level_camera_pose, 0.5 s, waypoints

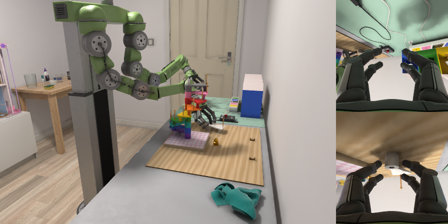R 219 486 1251, 45 72 -53, 76 0 65, 44, tips 18 -30 147, 18 30 146, -18 29 146, -18 -30 147. L 212 379 1643, 46 71 -54, 76 0 65, 44, tips 18 30 146, 18 -30 147, -18 -30 147, -18 29 146. Base. Camera 1310, 0 31 95, 100 1 0
R555621563545572447576500565044t500500500i500500500m500500500r500500500 L553595661546571446576500565044t500500500i500500500m500500500r500500500 B500500500

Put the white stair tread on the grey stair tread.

R555622562545572447576500565035t500505500i500495500m500496500r500505500
